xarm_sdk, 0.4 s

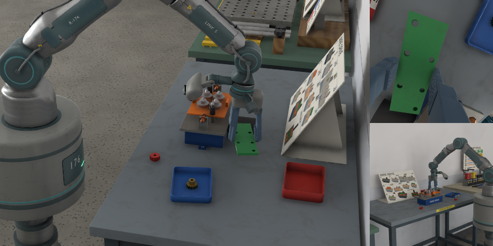R 622 107 82, -9 -2 -100, -95 -28 9, 57. Base. Camera 867 -1450 941, -22 86 -46, 97 25 2
arm.set_servo_cartesian([622.0, 107.0, 82.4, 174.9, 0.3, -73.5])
arm.set_gripper_position(536)
base.move(0.0, 0.0, 0.0)

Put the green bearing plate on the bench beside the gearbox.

arm.set_servo_cartesian([627.5, 102.2, 13.1, 175.0, -0.1, -73.0])
arm.set_gripper_position(447)
base.move(0.0, -0.2, 0.0)
